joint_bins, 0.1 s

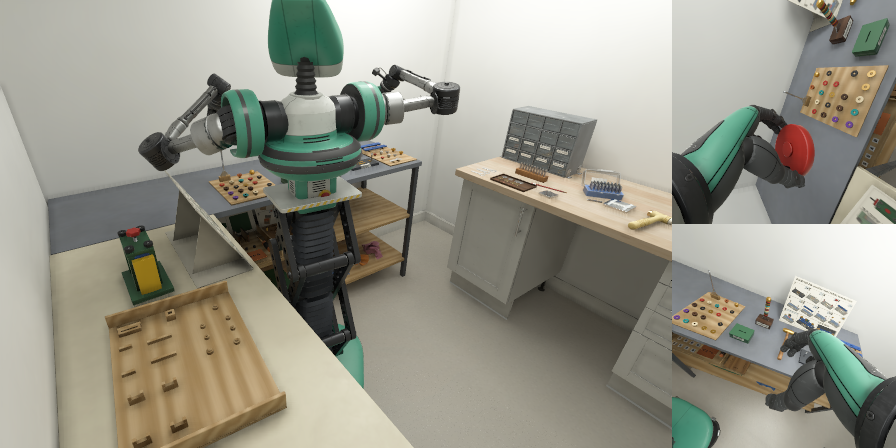R joints 73 109 -64 108 120 -61 -2, 372 -445 1241, -3 34 -94, 100 8 0, 72, tips 15 3 124, 24 91 126, 6 90 125, -10 41 66, -21 39 60. L joints 53 49 -37 126 46 -100 22, 455 196 1215, 12 31 -94, -93 38 1, 76, tips 16 3 125, 23 -89 126, 6 -88 125, -10 -43 56, -22 -42 51. Torso joints 418. Base. Camera -1108 475 1631, 78 -41 -48, -46 -89 2

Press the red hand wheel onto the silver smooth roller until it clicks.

128 128 128 128 128 128 128 193 128 128 128 128 128 128 128 128 128 128 128 128 128 128 128 128 128 128 128 128 128 128 163 127 128 129 128 128 128 128 128 128 128 128 128 128 128 128 128 133 128 123
